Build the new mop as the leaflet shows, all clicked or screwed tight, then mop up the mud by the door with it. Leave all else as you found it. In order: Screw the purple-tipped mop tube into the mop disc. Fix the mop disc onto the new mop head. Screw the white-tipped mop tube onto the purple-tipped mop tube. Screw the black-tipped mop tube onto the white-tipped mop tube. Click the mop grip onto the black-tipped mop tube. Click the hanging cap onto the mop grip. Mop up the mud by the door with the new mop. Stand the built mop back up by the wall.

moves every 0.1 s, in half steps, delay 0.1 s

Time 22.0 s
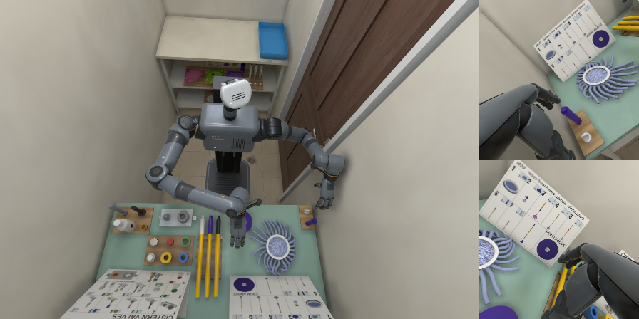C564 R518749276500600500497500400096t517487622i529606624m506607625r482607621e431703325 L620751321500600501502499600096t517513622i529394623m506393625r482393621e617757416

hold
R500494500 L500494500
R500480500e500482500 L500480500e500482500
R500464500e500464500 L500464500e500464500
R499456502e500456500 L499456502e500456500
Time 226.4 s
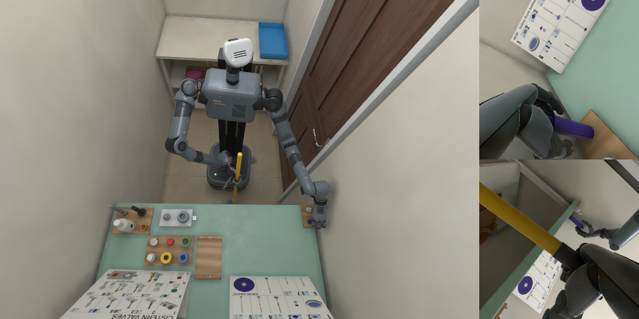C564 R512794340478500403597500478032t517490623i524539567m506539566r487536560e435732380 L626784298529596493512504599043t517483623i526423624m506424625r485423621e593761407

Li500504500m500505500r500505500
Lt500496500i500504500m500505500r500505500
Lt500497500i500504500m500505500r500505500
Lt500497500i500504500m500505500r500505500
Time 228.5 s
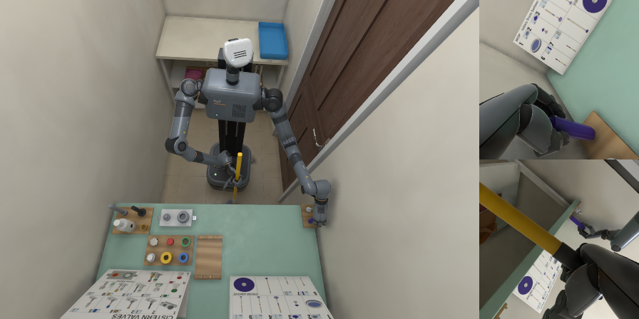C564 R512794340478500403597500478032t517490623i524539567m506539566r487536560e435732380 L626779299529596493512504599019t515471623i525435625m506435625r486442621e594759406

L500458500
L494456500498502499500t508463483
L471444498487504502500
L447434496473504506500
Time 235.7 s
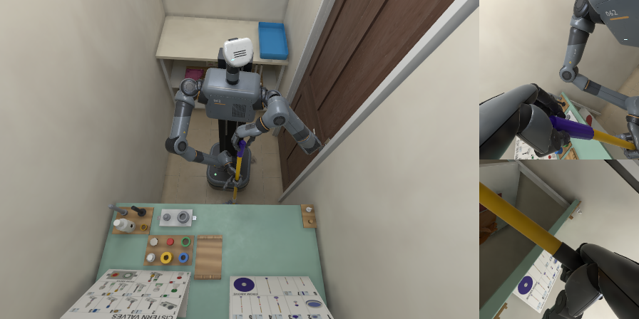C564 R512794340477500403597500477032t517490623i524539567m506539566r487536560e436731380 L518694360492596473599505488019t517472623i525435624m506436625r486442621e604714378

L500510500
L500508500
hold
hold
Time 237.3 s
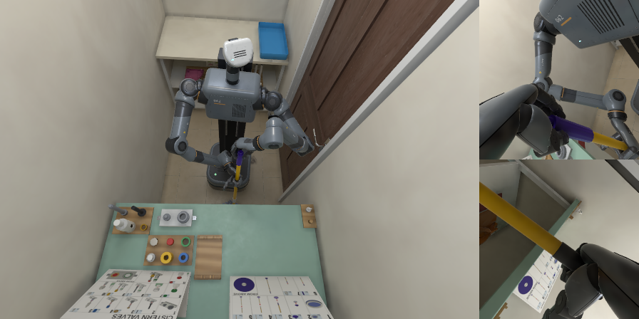C564 R512794340477500403597500477032t517490623i524539567m506539566r487536560e436732380 L518716360482596478587505450019t515471623i525435624m506435625r486442621e603731384

L502512501t508462481i498525489m500519491
R500498500 L500514500t509457477i498528487m500520490
L501518498t510453473i497531485m500522489
L501522498t511451471i497532484m500523489
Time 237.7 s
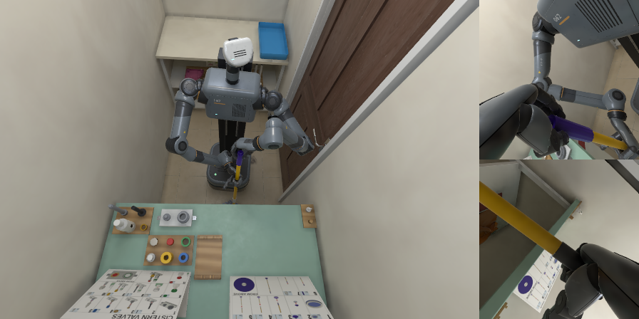C564 R512794340477499403597500477032t517490623i524539567m506539566r487536560e436732380 L518717361482596478587505450019t515471623i525435624m506435625r486442621e603731385

L503526497t510450469i497531485m500520491
L503528497
L501532496
hold
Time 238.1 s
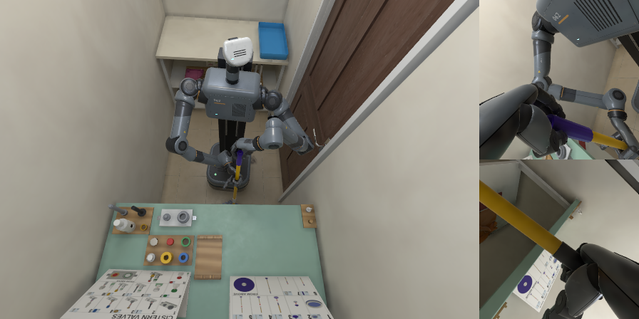C564 R512794341477499403597500477032t517490623i524539567m506539566r487536560e436732380 L518718361481596477587505451018t513469622i525434624m506433625r486442621e604732385

hold
hold
L501514498501502498500t506473489i499517494m500512496
L500504500500500500500t501500500i500501500m500501500
L500504500t500501500i500499500m500499500r500499500
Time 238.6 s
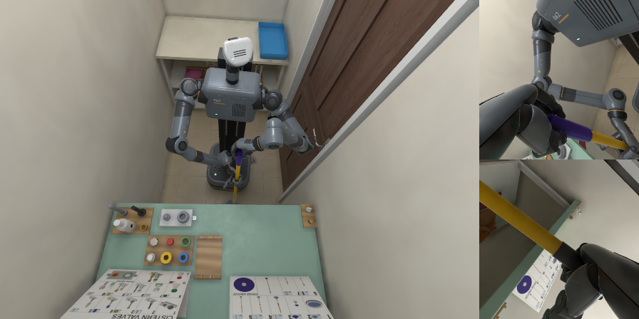C564 R512794341478499403597499478032t517490623i524539566m506539566r487536560e436732380 L518718361481595477587505451019t513469622i525434624m506433626r486442621e604732386

L500500500t500501500i500499500m500499500r500498500
L499474502t500500499i500498500m500498500r500497500
L499444502t500501500i500497500m500498500r500496500
L499430502t502509500i501492500m500493499r499488500
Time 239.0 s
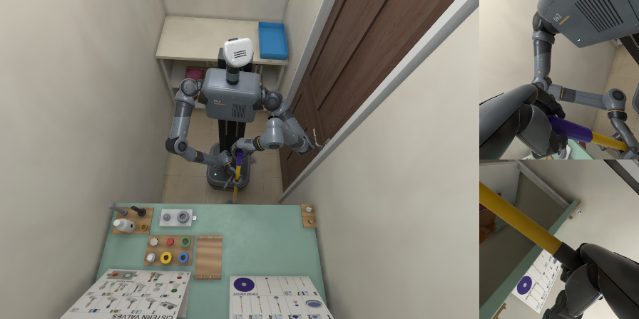C564 R512794340478500403597500478032t517490623i524539567m506539566r487536560e436731380 L518716361481596477587505451025t512473622i525432625m506430626r486440621e603731385

L497436495498500499500t504514501i501490500m500491498r499484500
L489468461490496505500t504511501i501493500m500494499
L482502423482492511500t502504501i500498500
L481522404476490516500m500501500
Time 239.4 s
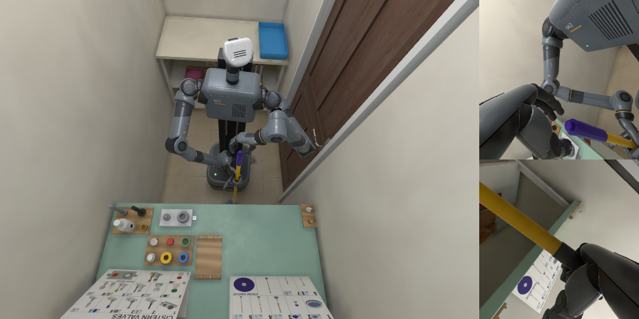C564 R512794340478500403597500478032t517490623i524539567m506539566r487536560e436731380 L516704355479594472588505452046t516485623i526422625m506422625r485424621e600724378

L480526402474490515500m500501500
L482526402474488515500
L486526404476488518500
L490530403475488520500
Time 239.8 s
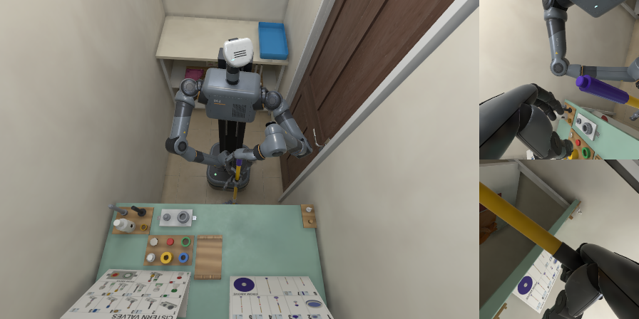C564 R512794340477500403597500477032t517490623i524539567m506539566r487536560e436731380 L512709334472585455591507458044t516484623i526423625m506423625r485423621e598730379

L493534401475486520500
L496538405475484520500
L501540408475482520500
L507546416476480522500
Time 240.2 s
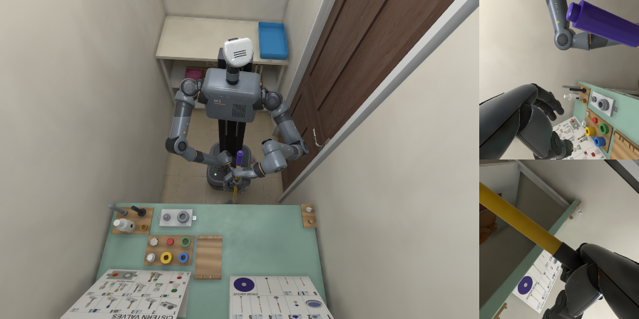C564 R512794340477500403597500477032t517490623i524539567m506539566r487536560e436731380 L510715315467574441593513465044t516484623i526423625m506423625r485423621e596735381

L514552427478478523500
L526558443483474522500
L535560461488470519500e493564556
L541562481490468518500
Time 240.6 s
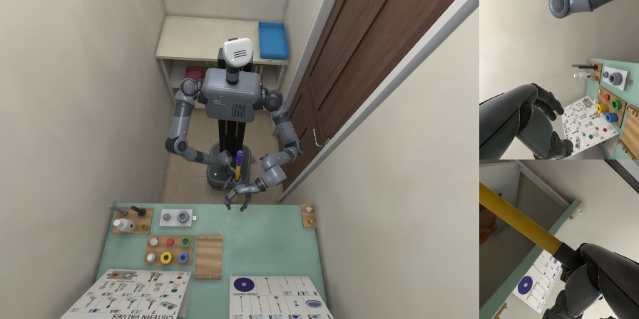C564 R512794340478500403597500478032t517490623i524539567m506539566r487536560e436731380 L514727297469558425595525480044t516484623i526423625m506423625r485423621e594749391

L549562498495466517500
L557562513498466514500
L560560523501464511500
L564556530503464509500
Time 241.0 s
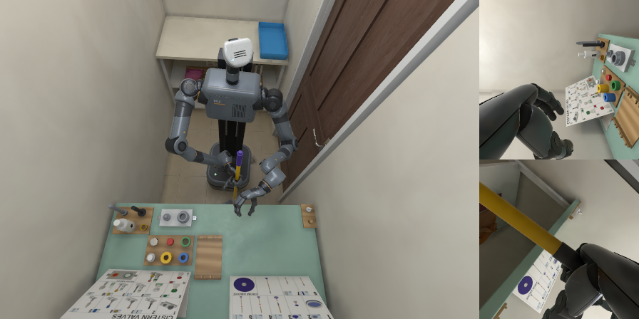C564 R512794340478500403597500478032t517490623i524539567m506539566r487536560e436731380 L526740298482553417593535503044t516484623i526423625m506423625r485423621e593762409

L567554533505464510500e470548591
L571554534508466509500e462542589
L574552533510466507500
L576552532510464507500
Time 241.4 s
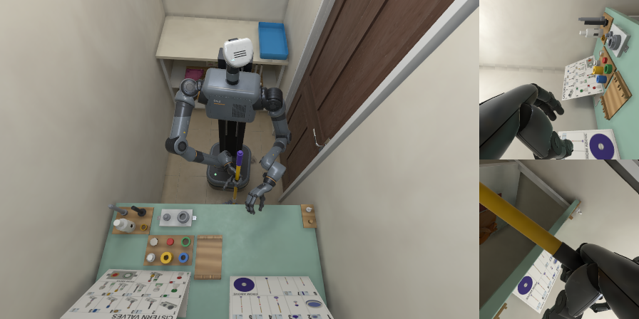C564 R512794340478500403597500478032t517490623i524539567m506539566r487536560e436732380 L539751304498555417588541525044t516484623i526423625m506423625r485423621e588769424

L579550528510464507500
L584548526513466506500
L587544525513468506500
L590544519515468507500e467508534
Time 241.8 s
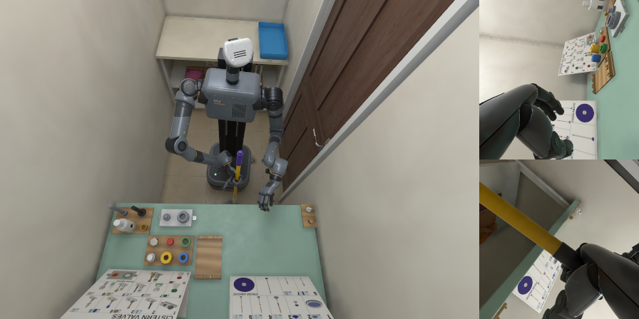C564 R512794340478500403597500478032t517490623i524539567m506539566r487536560e436732380 L559763311517563425574542552044t516484623i526423625m506423625r485423621e579773441

L591542516516468509500e485502523
L591540509516468509500e507498511
L594538506517470507500e510498501
L596536502519472508500e505500489
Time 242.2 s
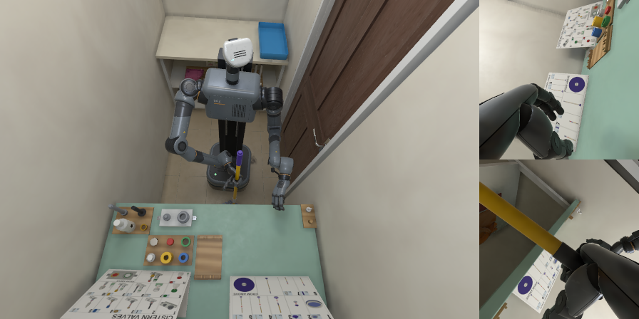C564 R512794340478500403597500478032t517490623i524539567m506539566r487536560e436732380 L579772315529573438557539572044t516484623i526423625m506423625r485423621e579773444

L596532500520474510500e507498477
L597532496520476510500
L598530495522476509500
L600528493524478510500
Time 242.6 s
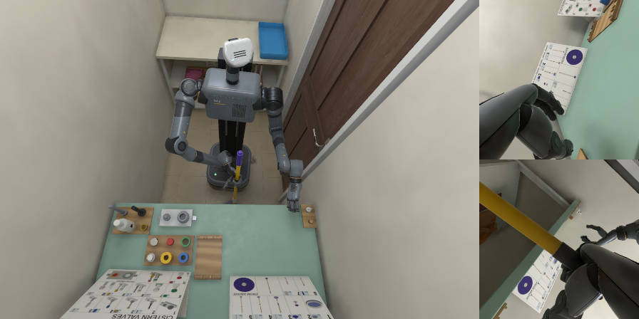C564 R512794340478500403597500478032t517490623i524539567m506539566r487536560e436731380 L601780315533583455539531587044t516484623i526423625m506423625r485423621e582772438

L600526493526480510500
L600526493528480511500
L594524493526482510500
L557512497517490507500
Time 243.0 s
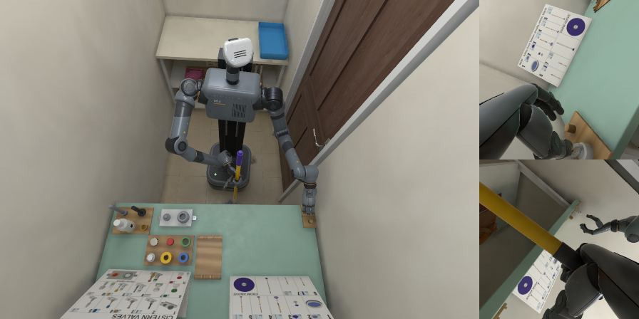C564 R512794340478500403597500478032t517490623i524539567m506539566r487536560e436731380 L622786314531592478523515596044t516484623i526423625m506423625r485423621e591768427

L519502500
L499498502
hold
hold
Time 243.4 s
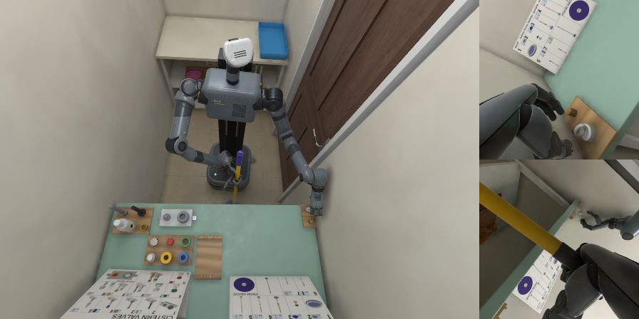C564 R512794340478500403597500478032t517490623i524539567m506539566r487536560e436731380 L627787314530594484520510597044t516484623i526423625m506423625r485423621e593767425

hold
L496526507
L490548512
L493556510
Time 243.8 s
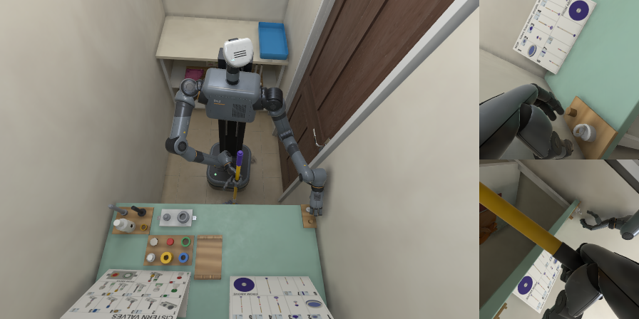C564 R512794340477500403597500477032t517490623i524539567m506539566r487536560e436731380 L627789315530594484520510597044t516484623i526423625m506423625r485423621e592767426

L497550503
L500540500e485508502
L500526500
L500512500
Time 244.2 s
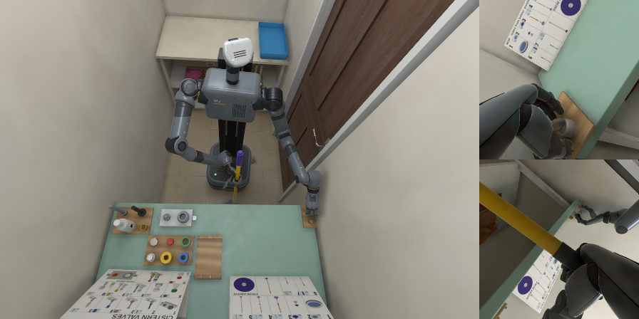C564 R512794340478500403597500478032t517490623i524539567m506539566r487536560e436732380 L626800316530594484520510597044t516484623i526423625m506423625r485423621e589770429

hold
hold
Lt500497500i500503500m500503500r500503500
Lt500495500i500505500m500505500r500505500
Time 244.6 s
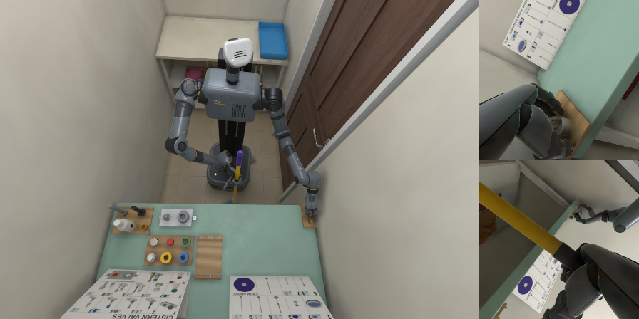C564 R512794340477500403597500477032t517490623i524539567m506539566r487536560e436732380 L626801316530594484520510597044t516484623i526423625m506423625r485423621e589770429

L500500500t501500500m500505500
Li500505500m500505500r500505500
Li500505500m500505500r500505500
Li500505500m500505500r500505500
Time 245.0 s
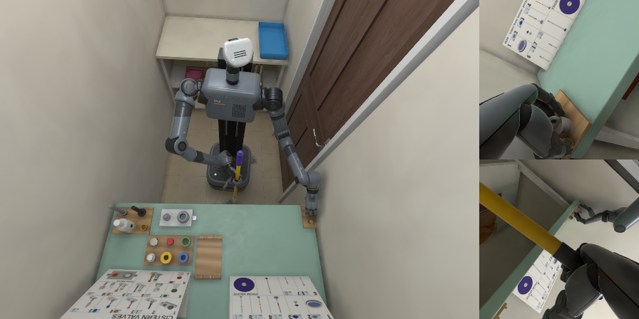C564 R512794340477500403597500477032t517490623i524539567m506539566r487536560e436732380 L626801316530594484520510597036t517483623i526430625m506430625r485430621e589770429

Li500505500m500505500r500505500
Li500505500m500505500r500505500
Li500505500m500505500r500505500
Li500505500m500505500r500505500
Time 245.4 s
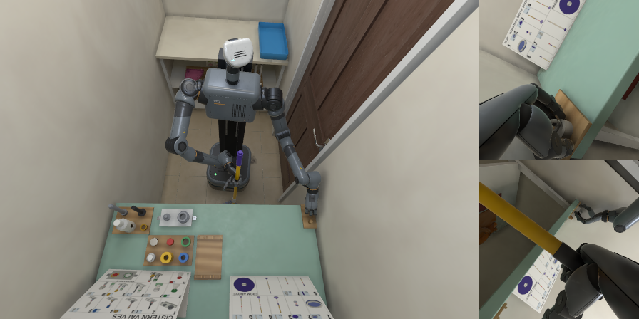C564 R512794340477500403597500477032t517490623i524539567m506539566r487536560e436732380 L626801316530594484520511597031t517484623i525436625m506436625r486436621e589770429

Li500505500m500505500r500505500
Li500505500m500506500r500505500
Li500505500m500506500r500505500
Li499505500m500506500r500505500
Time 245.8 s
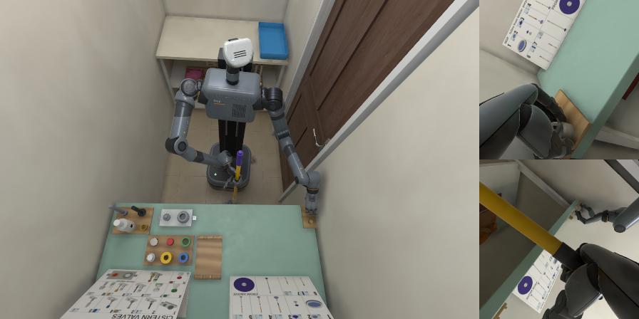C564 R512794340478500403597500478032t517490623i524539567m506539566r487536560e436732380 L626801316530594484520511597025t517484623i525442625m506443625r486442621e589770429

Li499506500m500501499r500505500
Lt500494500i500501499m500501499r501506500
Lt500489500i500502499m500502499
Lt500486499i500503498m500503499
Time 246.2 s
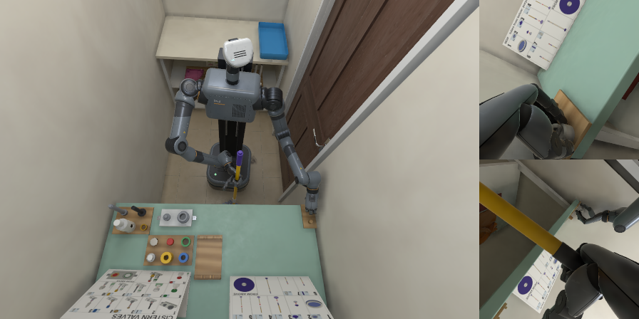C564 R512794340477500403597500477032t517490623i524539567m506539566r487536560e436732380 L626801316530594484520510597023t517484624i524443625m506444625r487449621e589770429

Lt501490499
Lm500504498
hold
hold
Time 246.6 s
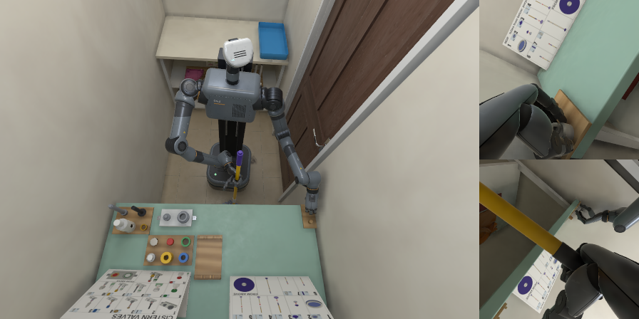C564 R512794340478500403597500478032t517490623i524539567m506539566r487536560e436732380 L626801316530594484520510597022t517483624i524443625m506444625r487450621e589770429

Lt500495499i500502499m500502499
Lt500499500i500499500m500500501
Lt500501500m500499500r500499500
Lt500502500i500498500m500498500r500498500
L500500500t500502500i500498500m500498499r500497500
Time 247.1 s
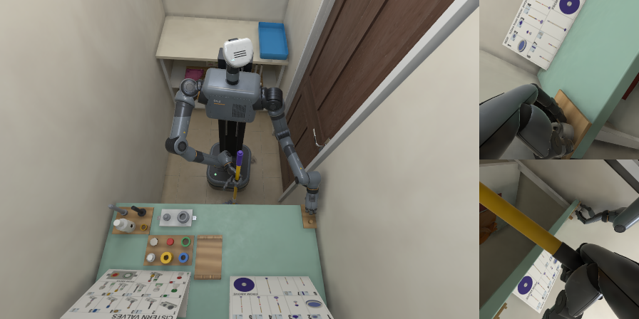C564 R512794340478500403597500478032t517490623i524539567m506539566r487536560e436732380 L626801316530594484520510597025t517484624i525442625m506442626r487449621e589770429

L500498500t500503500i500497500m500497500r500496500
L500482500t500505500i501488500m500488500r499487500
L500464500t500507500i502483500m500482500r498482500
L500456500t500503500r498480500
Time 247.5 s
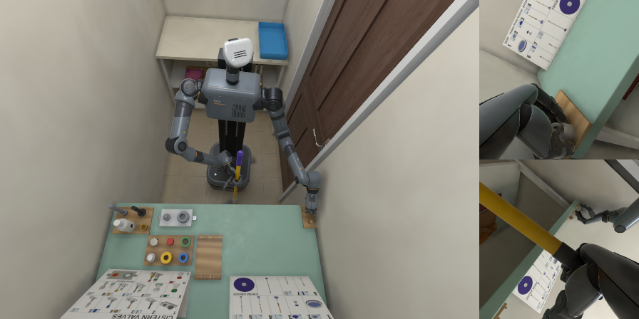C564 R512794340477500403597500477032t517490623i524539567m506539566r487536560e436732380 L626800316530594484520510597033t517487624i525437625m506437625r487444621e589769428

L500458500t500499500
L500458500t500496500r499493500
L499460502t500495500r500497500
L499474502t500495500
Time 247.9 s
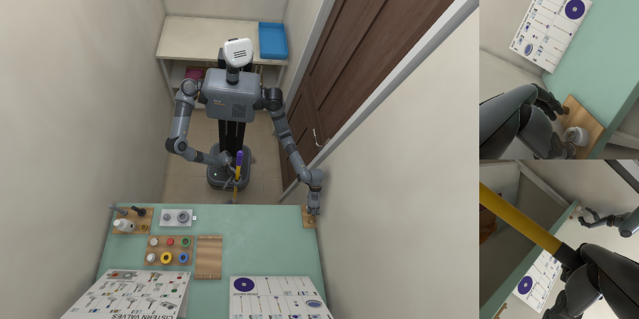C564 R512794340477500403597500477032t517490623i524539567m506539566r487536560e436732380 L626791316530594483521511597049t517489624i526423625m506423625r485424621e591768427

hold
hold
hold
L505512510
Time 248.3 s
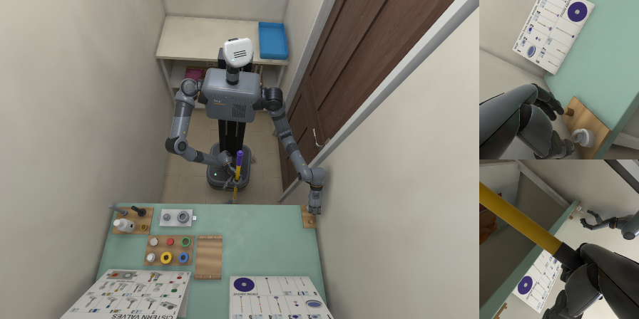C564 R512794340477500403597500477032t517490623i524539567m506539566r487536560e436732380 L626788316530594484520511597044t517484624i526423625m506423625r485423621e592768427

L507528519501500498500
L505550516
L500562506
L500552500
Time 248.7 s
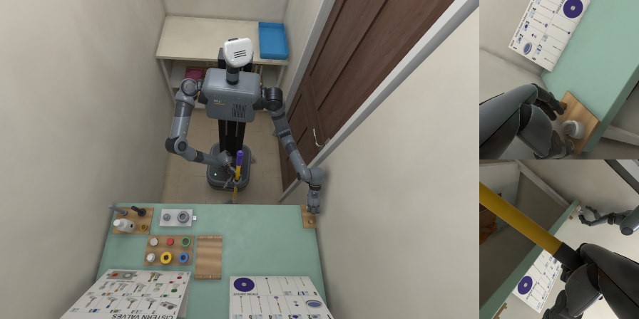C564 R512794340478500403597500478032t517490623i524539567m506539566r487536560e436732380 L627795319531594484520510597044t517484624i526423625m506423625r485423621e591769430

L498532499
L498514499
hold
hold
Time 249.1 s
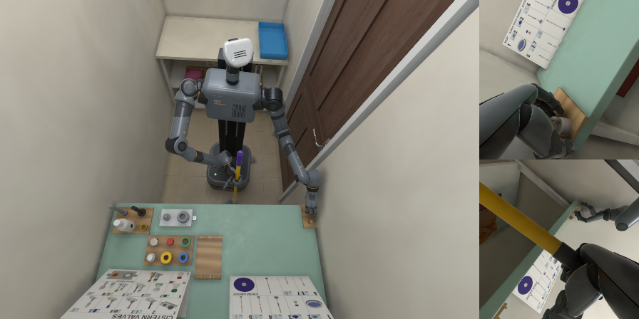C564 R512794340478500403597500478032t517490623i524539567m506539566r487536560e436732380 L627801319531594484521510597044t517484624i526423625m506423625r485423621e589770431

hold
Lt500495500i499505500m500506500r500505500
hold
Lt500495500i499506500m500506500r500505500
Lt500495500i499506500m500506500r500505500
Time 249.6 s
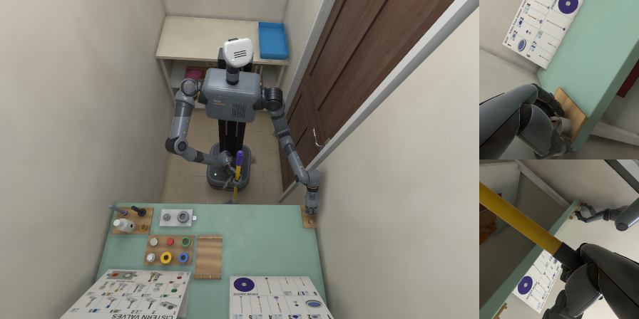C564 R512794340477500403597500477032t517490623i524539567m506539566r487536560e436732380 L627801319531594484521510597036t517480624i526427625m506428625r485427621e589770431

Lt500495500i499506500m500506500r500505500
Lt500495500i499506500m500506500r500505500
Lt500495500i499506500m500506500r500505500
Lt500500499i500502500r500505500
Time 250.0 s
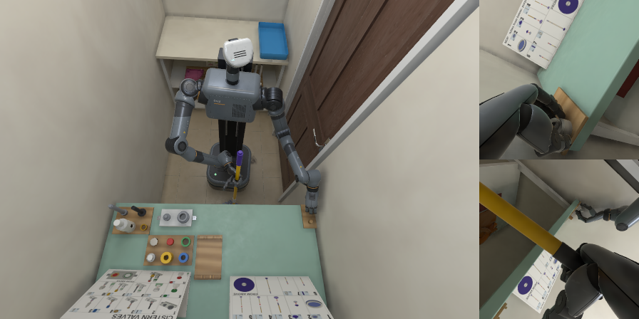C564 R512794340477500403597500477032t517490623i524539567m506539566r487536560e436732380 L627801319531594484521510597025t517475624i525434625m506434625r486433621e589770431

Lt500495499i500503499m500502499r501507500
Lt501490497i500504498
Lt501488497i500504498
Li500505499m500503499r500502500
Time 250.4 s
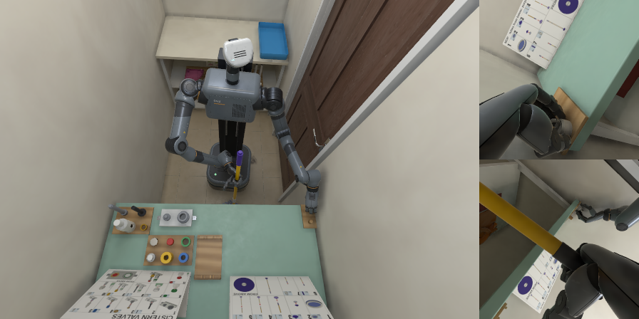C564 R512794340477500403597500477032t517490623i524539567m506539566r487536560e436732380 L627801319531594484521510597022t517474623i525435625m506435625r486440621e589770431

Lt501491498i499506499m500505498
Li499507499
hold
hold
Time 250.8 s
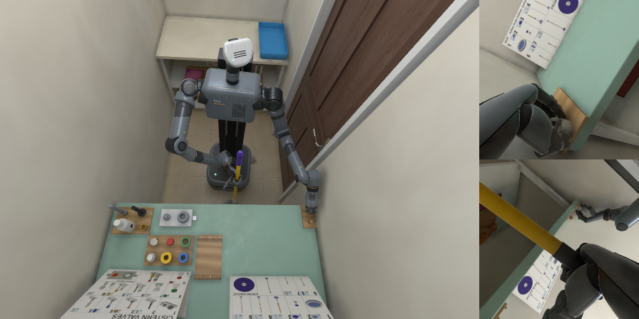C564 R512794340477500403597500477032t517490623i524539567m506539566r487536560e436732380 L627801319531594484521510597022t517474623i525435625m506435625r486442621e589770431

L500476500t502477493i499514495m500508497
L500452500t505460482i498524490m500514494
L502440501t508448469i497532484m500518491
L494442500499502502500m500519491
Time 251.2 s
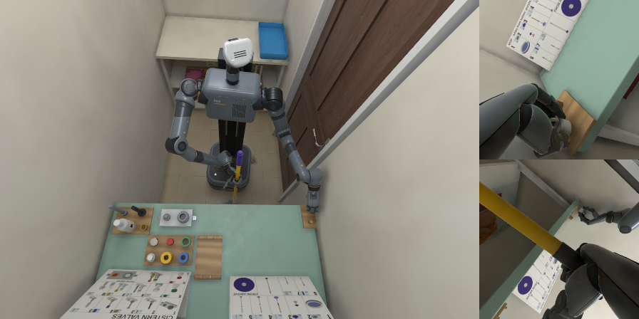C564 R512794340477500403597500477032t517490623i524539567m506539566r487536560e436732380 L627793319531594484521510597019t514471623i525436625m506435625r486442621e591769430

L462452488501512509500i497533484m500521491r500501500e504494480
L428462476504524514500t513450470m500522490
L411466470504532516500t515451470m500523489
L410466472503532518500
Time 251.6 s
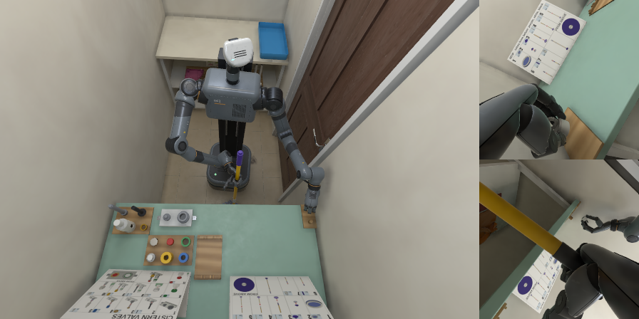C564 R512794340477500403597500477032t517490623i524539567m506539566r487536560e436731380 L614785314520596481534511593019t511470622i525436625m506433625r486442621e592767425

L410466474502532520500
L409464476503532518500
L408462478503532518500
L408462480502532520500e489492455
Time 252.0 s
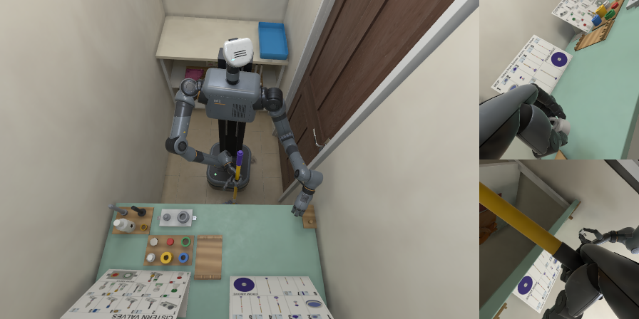C564 R512794340477500403597500477032t517490623i524539567m506539566r487536560e436731380 L594777309503598481554515583019t513470622i525436625m506434625r486442621e593765417

L407462482502530521500e482494455
L407460484500530521500t514450469i497533483e481494459
L410458487499530518500e481492461
L409458489497528518500
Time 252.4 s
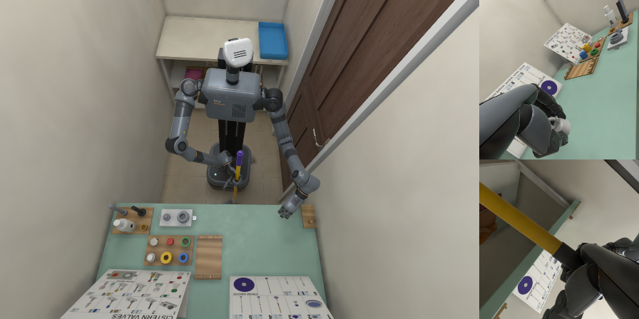C564 R512794340477500403597500477032t517490623i524539567m506539566r487536560e436732380 L573768305484597482568523569019t515471623i525436625m506434625r486442621e589763408

L409456491496528520500
L408456493494528519500
L409454495492526519500
L410452500490526518500
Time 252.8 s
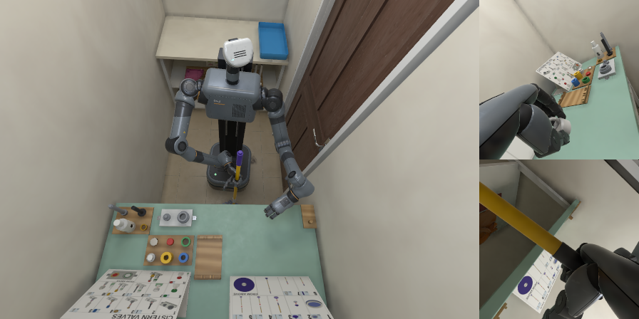C564 R512794340477500403597500477032t517490623i524539567m506539566r487536560e436732380 L553759304468593483577536553019t516471623i525436625m506435625r486442621e584762401

L413450505486526517500
L414448509485524516500
L416444516483524516500
L418442521481526513500e465498483
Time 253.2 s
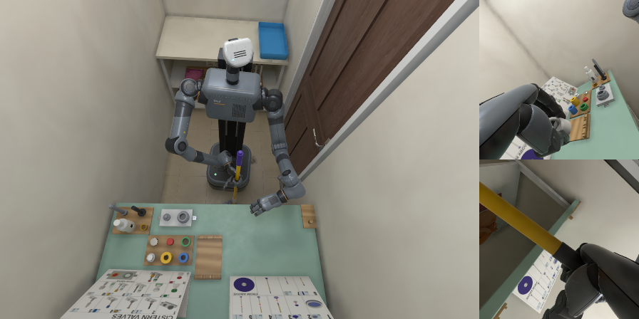C564 R512794340477500403597500477032t517490623i524539567m506539566r487536560e436732380 L533747305454587481580550534019t516471623i525436625m506435625r486442621e578761396

L426438530479526508500e469498484
L432434538478524504500
L439432548477524499500
L449430558478524495500
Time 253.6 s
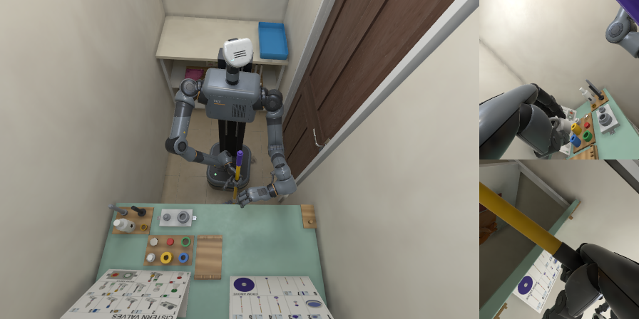C564 R512794340477500403597500477032t517490623i524539567m506539566r487536560e436732380 L518733313447582476582556510019t516471623i525436625m506435625r486442621e573760393

L462428564480522490500
L472428571482522484500
L483428576484522483500
L490430579486520479500e506466466
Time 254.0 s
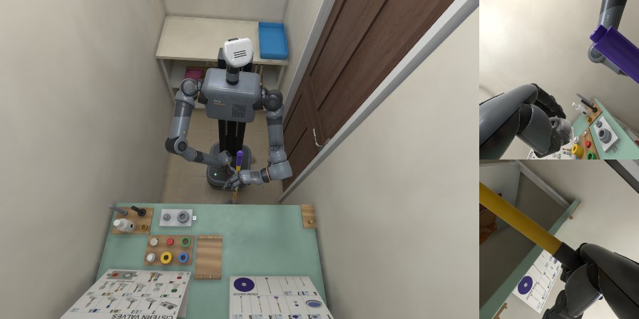C564 R512794340477500403597500477032t517490623i524539567m506539566r487536560e436732380 L512720325451583473587549491019t516471623i525436625m506435625r486442621e573757389

L501434580489520476500e524454461
L506434581491520474500e561432458
L515436582494520473500e585412461
L520438584494520471500e587396468
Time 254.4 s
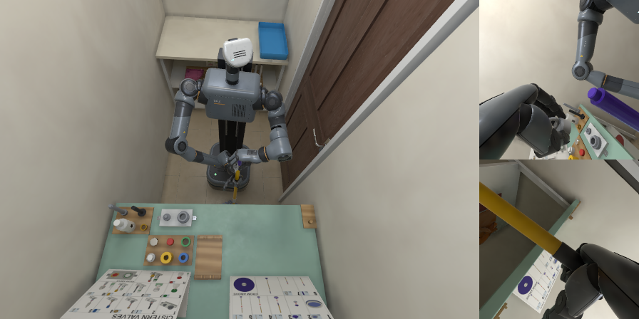C564 R512794340478500403597500478032t517490623i524539567m506539566r487536560e436732380 L513704345464589472592528472019t516471623i525436625m506435625r486442621e585742379

L525440583496520472500e582386477
L524446579498518472500e571386486
L516466549501510484500t512450469e543426496
L507486517
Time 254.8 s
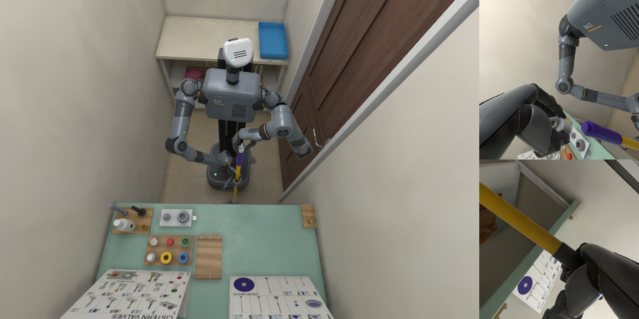C564 R512794340478500403597500478032t517490623i524539567m506539566r487536560e435732380 L518693360478594473591510461019t517471623i525436625m506435625r486442621e599721376

hold
Lt507453475i498531485m500516493
Lt504459480i498528487m500513494
Lt502462482i498526488m500512495
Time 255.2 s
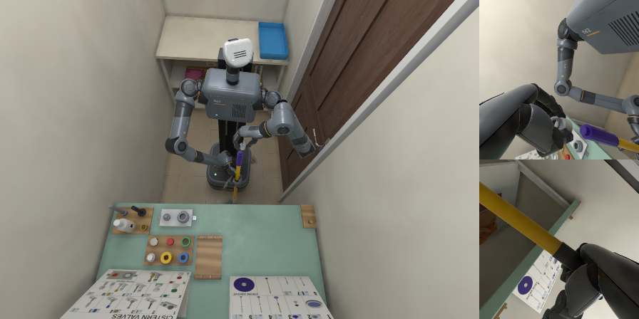C564 R512794340478500403597500478032t517490623i524539567m506539566r487536560e436732380 L518693360478594474591511461018t522472623i525435625m506438624r486442621e599720376

L499498502
L499498502
hold
Lt502462483i498526489
